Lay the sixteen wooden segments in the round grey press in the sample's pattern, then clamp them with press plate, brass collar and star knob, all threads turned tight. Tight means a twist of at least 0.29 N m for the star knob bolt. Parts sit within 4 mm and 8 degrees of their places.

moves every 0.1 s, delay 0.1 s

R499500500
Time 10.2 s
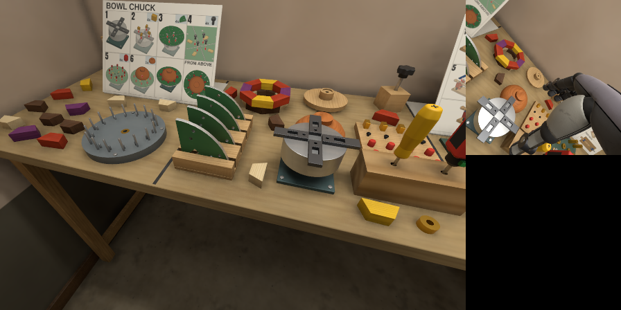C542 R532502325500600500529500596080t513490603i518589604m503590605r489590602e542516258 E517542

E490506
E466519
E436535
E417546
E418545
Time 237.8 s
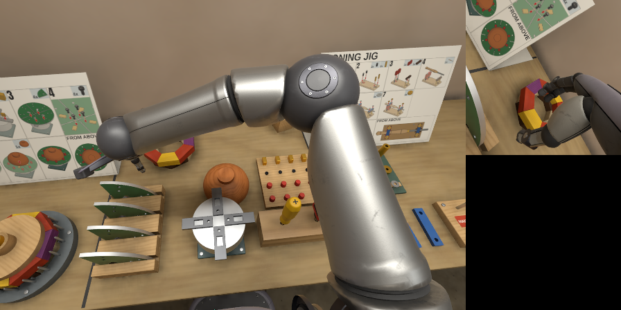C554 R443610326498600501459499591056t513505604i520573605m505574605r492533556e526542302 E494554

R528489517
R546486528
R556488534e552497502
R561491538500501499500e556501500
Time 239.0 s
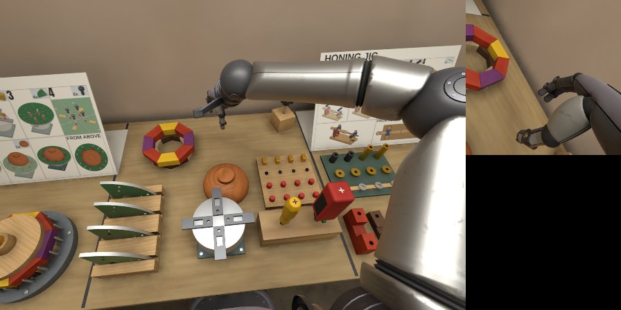C554 R493604358499600500460499592056t513505604i520573605m505574605r492533556e567545299 E494554

R563501539e524518494
R563501539e519517495
R563502539e514516497
R562503539500501499500e509519500
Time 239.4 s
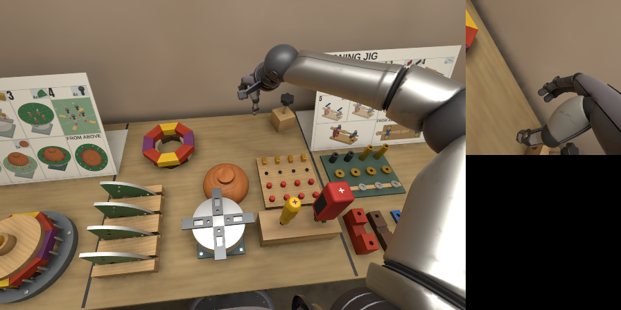C554 R515605372499600500461500592056t513505604i520573605m505574605r492533556e576550296 E494554

R560505538
R553507533
R544507527
R531507519
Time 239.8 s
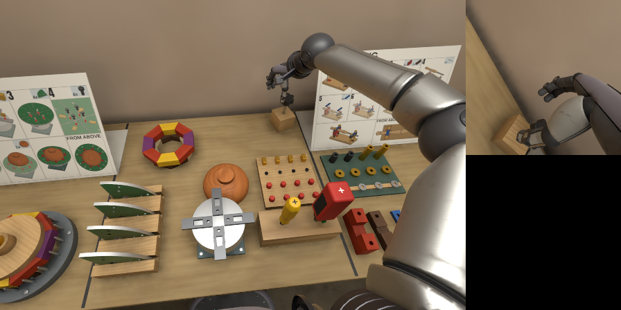C554 R536607385499600499462500592056t513505604i520573605m505574605r492533556e578557297 E494554

R520507512
R510505505
hold
hold
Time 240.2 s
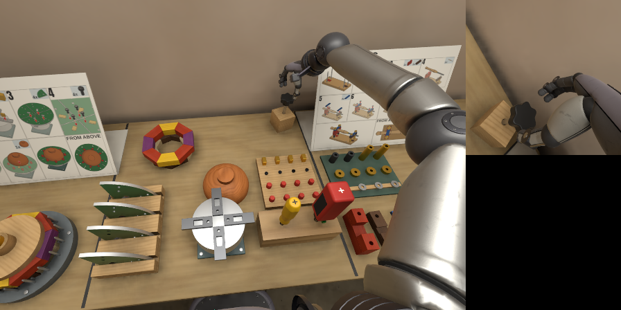C554 R544609391500600500462500592056t513505604i520573605m505574605r492533556e576560299 E494554

hold
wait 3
R498498499
hold
hold
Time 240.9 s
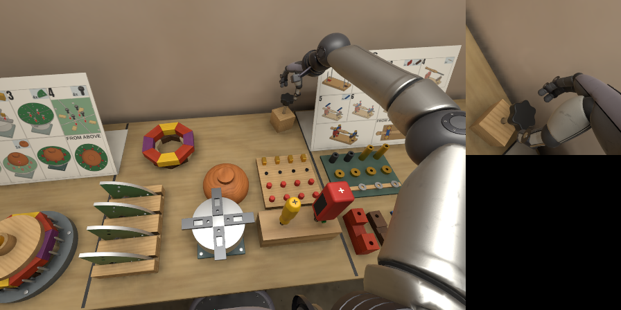C554 R545609391500600500462500592056t513505604i520573605m505574605r492533556e577560299 E494554

hold
R499505499t500505500i500495500m500496500
R499511498t500506500i500494500m500495500
R499517498500500499500t500506500m500495500
R499518498t500505500i500495500m500495500
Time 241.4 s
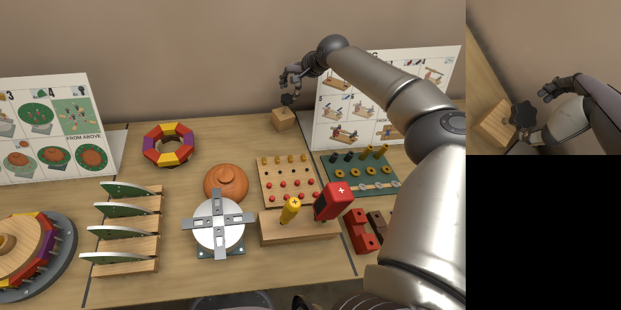C554 R545611391500600500462500592049t513508604i520570605m505571605r492533556e576561299 E494554

R499514499t500504500i500495500m500495500
R499508499t500504500i500495500m500495500
R499503499t500504500i500495500m500495500
Rt500499500i500501500m500495500
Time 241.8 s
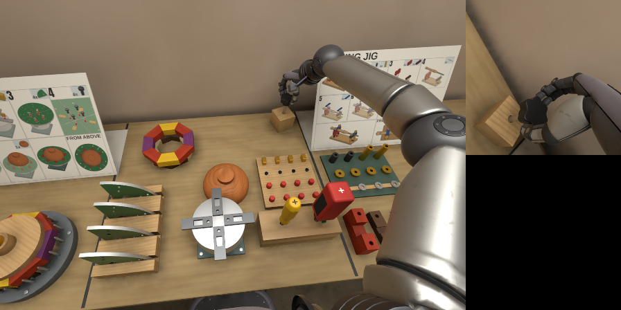C554 R545616391501600500462500592039t513513604i520564605m505565605r492533556e576562299 E494554

Rt500507499i500497499m500497499
Rt502526494i499488498m500490497r500500498
Rt504541485i498480495m500483493
Rt505543481i498478494m499479492r500500497
